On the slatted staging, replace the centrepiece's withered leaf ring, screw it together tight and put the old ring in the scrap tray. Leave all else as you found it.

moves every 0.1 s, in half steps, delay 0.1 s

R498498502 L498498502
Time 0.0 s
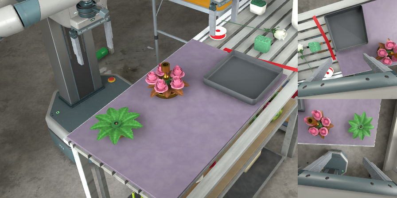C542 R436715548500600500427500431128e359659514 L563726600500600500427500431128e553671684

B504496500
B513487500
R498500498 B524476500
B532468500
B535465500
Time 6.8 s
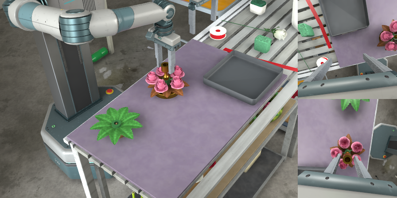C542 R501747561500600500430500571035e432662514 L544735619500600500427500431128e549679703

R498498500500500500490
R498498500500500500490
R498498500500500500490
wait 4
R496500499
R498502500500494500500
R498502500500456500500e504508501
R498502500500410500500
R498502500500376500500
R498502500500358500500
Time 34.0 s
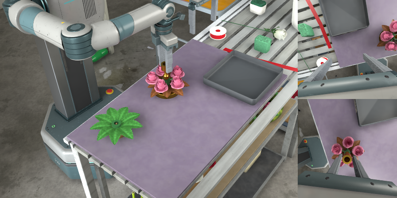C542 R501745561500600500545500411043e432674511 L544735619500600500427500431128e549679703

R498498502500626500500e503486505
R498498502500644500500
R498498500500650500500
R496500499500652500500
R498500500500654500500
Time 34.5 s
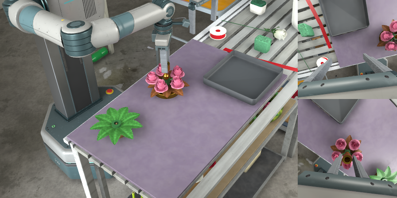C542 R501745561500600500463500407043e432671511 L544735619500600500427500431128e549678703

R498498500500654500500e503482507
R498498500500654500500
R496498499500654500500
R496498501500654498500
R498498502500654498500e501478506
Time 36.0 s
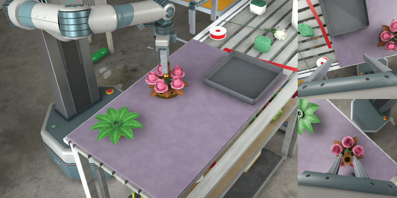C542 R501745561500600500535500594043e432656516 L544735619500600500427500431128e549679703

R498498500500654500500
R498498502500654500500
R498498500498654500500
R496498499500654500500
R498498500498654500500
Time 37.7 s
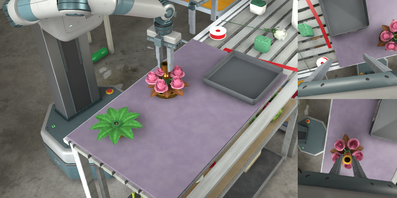C542 R501745561500600500581500442035e433643523 L544735619500600500427500431128e549679703

R498496500500408500500
R498496500500370500500
R498496500500354500500
R498494500500348498500e501542478
R498494500500346500500
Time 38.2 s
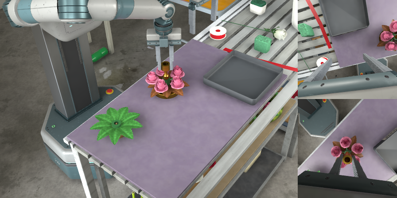C542 R501745561500600500599500516035e432649519 L544735619500600500427500431128e549679703

R498494500500346500500
R498494500502346500500
R498494500502346500500
R498494500502348500500
R498494500500346500500e501534488
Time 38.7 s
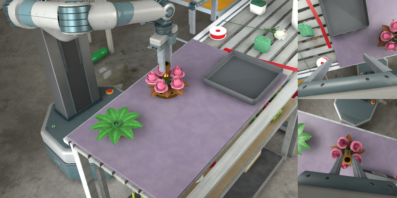C542 R501745561500600500537500593035e432657515 L544735619500600500427500431128e549679703

R498494500500346500500
R498494500500346500500
R498494500500346500500
R498494500500346500500
R498494500500346500500e503526495
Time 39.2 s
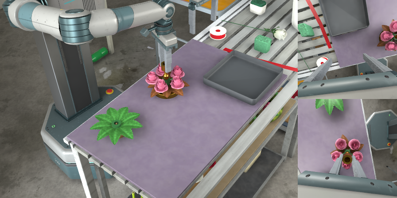C542 R501745561500600500439500579035e432663513 L544735619500600500427500431128e549679703

R498494500500346500500
R498494500500346500500
R498494500500346500500
R498494500500346500500
R498494500500346500500e502518498
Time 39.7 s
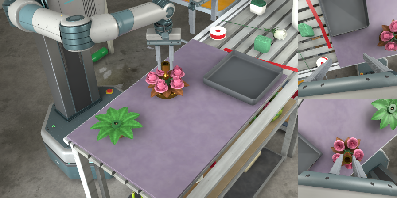C542 R501745561500600500401500487035e432668512 L544735619500600500427500431128e549679703

R498494500500346500500
R498494500500346500500
R498494500500346500500
R498494500500346500500
R498494500500346500500
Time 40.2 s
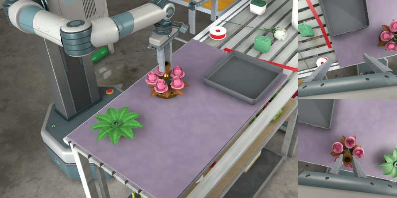C542 R501745561500600500461500408035e432672511 L544735619500600500427500431128e549679703

R498498500500346500500
R496498499498354500500e502510500
R496498501500392500500
R496496501498436500500
hold
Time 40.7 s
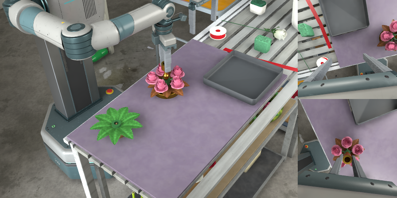C542 R501745561500600500543500410035e432674511 L544735619500600500427500431128e549679703

hold
hold
hold
R498496500500500500510
R498496500500500500508
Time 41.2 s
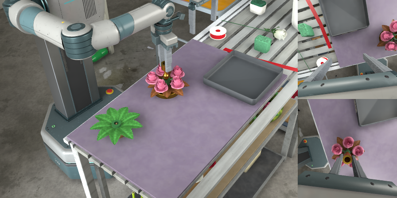C542 R501745561500600500547500412035e432674511 L544735619500600500427500431128e549679703

hold
hold
R498500500500508500500
R496500499500546500500
R496500499500590500500
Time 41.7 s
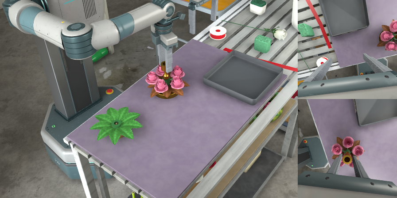C542 R501745561500600500542500409043e432674511 L544735619500600500427500431128e549679703

R496498501500624500500
R498498502500642500500
R498498502500648500500e503488505
R498500500500650500500
R498500500500652500500
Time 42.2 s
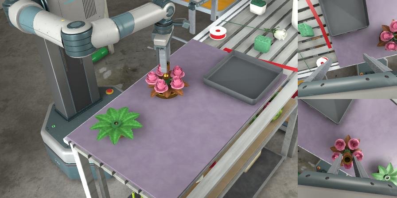C542 R501745561500600500455499411043e432671512 L544735619500600500427500431128e549679703

R498500500500652500500e499480504
R498498500500652498500
R498498500500644498500
R496498501500606500500
R496498501500562500500
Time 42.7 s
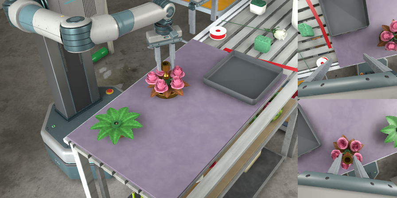C542 R501745561500600500401500487043e432668512 L544735619500600500427500431128e549679703

hold
R498498500500510500460
R498498500500502500460
R498498500500500498462
hold
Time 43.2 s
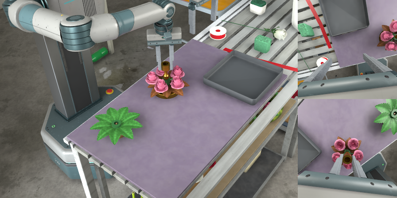C542 R501745561500600500400500499035e432667512 L544735619500600500427500431128e549679703

hold
R498498500500500500500
hold
hold
hold
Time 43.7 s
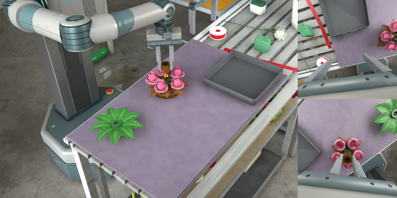C542 R501745561500600500400500499035e432667512 L544735619500600500427500431128e549679703

R498498500500456500500
R498498500500410500500
R498496500500372500500
R498496500500356500500
R498494500500352500500e502518498
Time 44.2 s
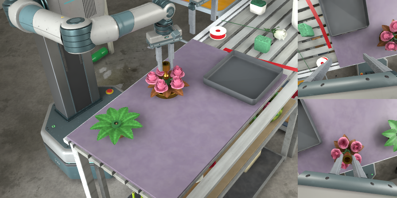C542 R501745561499600500416500446035e432670512 L544735619500600500427500431128e549679703

R498494500500350498500
R498494500500348498500
R498496500500348498500
R498496500500348500500
R498498502498356500500e505512503
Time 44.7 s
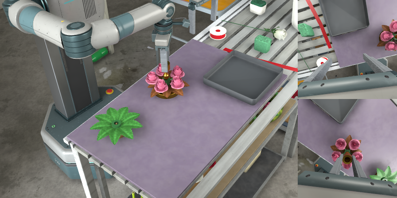C542 R501745561500600501502501400035e432674511 L544735619500600500427500431128e549679703

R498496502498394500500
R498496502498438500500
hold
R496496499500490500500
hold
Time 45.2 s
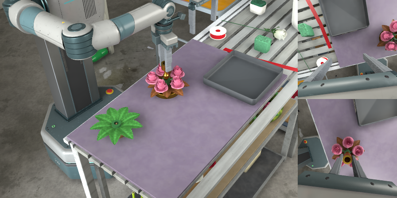C542 R501745561500600499547500412035e432674511 L544735619500600500427500431128e549679703

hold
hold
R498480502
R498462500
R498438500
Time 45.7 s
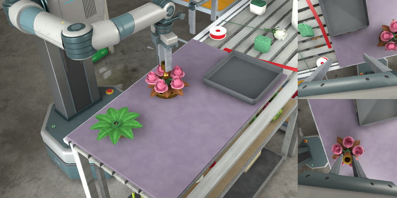C542 R501743561500600500547500412036e432673511 L544735619500600500427500431128e549679703

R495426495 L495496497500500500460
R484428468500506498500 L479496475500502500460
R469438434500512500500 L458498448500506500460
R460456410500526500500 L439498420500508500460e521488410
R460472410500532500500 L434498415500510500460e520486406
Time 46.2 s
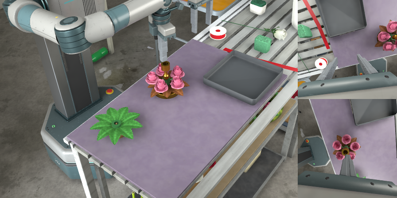C542 R498730554500600500542500409000e426666507 L539735613500600500426500433051e551678696

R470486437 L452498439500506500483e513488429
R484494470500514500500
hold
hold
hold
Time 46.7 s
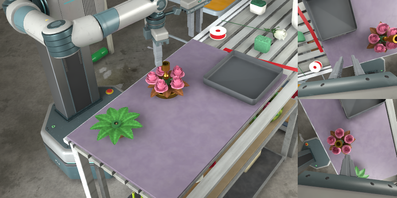C542 R494729546500600500532500405000e421665504 L534735606500600500424500435034e552676688

R496498497
R497498504500502500540
R504500519500514500540
R511500535500526500540
R516502548500538500517
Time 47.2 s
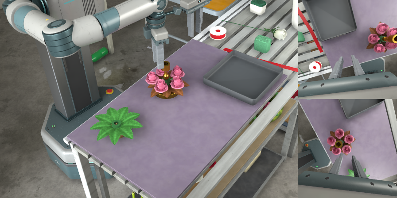C542 R495729548500600500527500404046e422665505 L534735606499600500424500435034e552676688

R519502553500544500500
R518504551500546500500
R517506546500546498500
R515516544500536498500
R514524540500526498500
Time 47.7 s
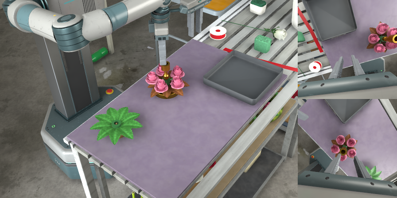C542 R499730557500600500497500400054e429665510 L534735606499600500424500435034e553676688

R508520530
R503512517500506500500
hold
R498500502
hold
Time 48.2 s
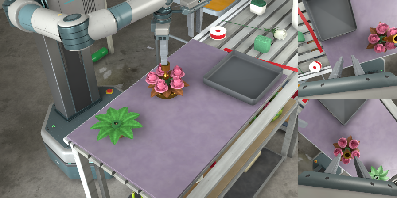C542 R500733561500600500491500400054e431666512 L534735606499600500424500435034e553676688

hold
R500524500
R500548502
R500566502
R500566500
R498548500
R496526499
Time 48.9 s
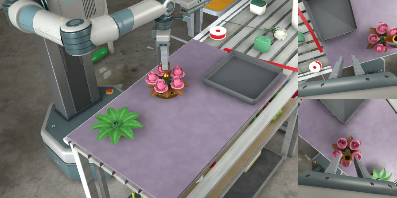C542 R501743561500600500491500400054e432672511 L534735606499600500424500435034e552676688

hold
R496502501500500500460
R498500502500500500460
R498498500500500500461
hold
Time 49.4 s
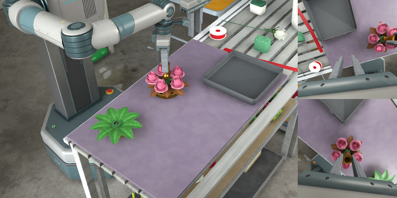C542 R501745561500600500492500400035e432673511 L534735606499600500424500435034e553676688

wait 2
R498496500500484500500
R498496500500470500500
R498494500500456500500
R498492500500452500500e502496502
R496492499500460500500
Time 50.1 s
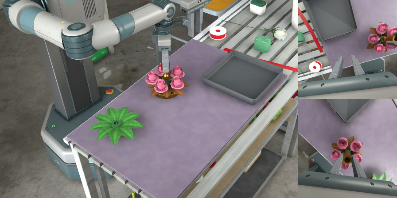C542 R501745561499600500505500400035e432674511 L534735606499600500424500435034e553676688

hold
hold
hold
hold
hold
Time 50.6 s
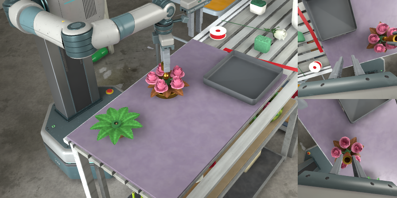C542 R501745561499600500519500402036e432673511 L534735606499600500424500435034e552676688

R498492502
R498486502
R498480502
R498478502
hold
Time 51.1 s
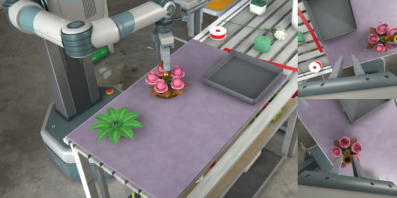C542 R501743561499600500519500402036e432672512 L534735606499600500424500435034e552676688

R498488500
hold
hold
hold
R496478499
R496460499
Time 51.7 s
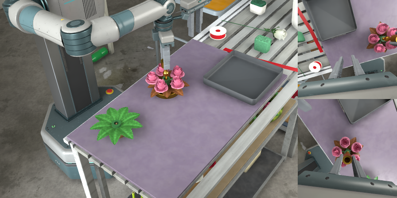C542 R501742561499600500519500402036e432671512 L534735606499600500424500435034e552676688

R498438500
R495428495
R484438470500508498500
R472454439500516500500 L495498497
R458474409500530500500 L477498473500502500500
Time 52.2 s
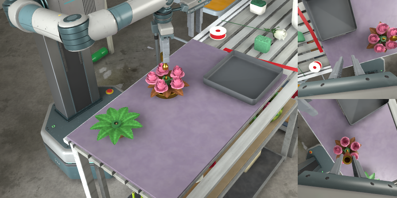C542 R500731559500600500518500402036e429665510 L534735606499600500424500435034e552676688

R452486390500538500500 L455498441500506500500
R446492378500544500500 L435498413500510500500
R443496372500546500500e416498443 L420496395500512500500
R442496369498548500500 L413496388500512500500
R442496369498548500500 L410498385500512500500e490486353
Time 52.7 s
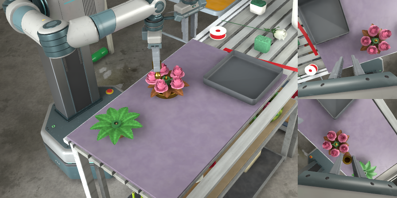C542 R491729537500600500491500400036e413664498 L524735592499600500421500439034e554675668

R442496367498548500500 L408500383500512500500
R442496367500548500500 L410504383498512500500
R440498367500550500500 L412520385498514500500
R440498367500550500500 L420540395498512500500
R442498369500548500500 L439560422
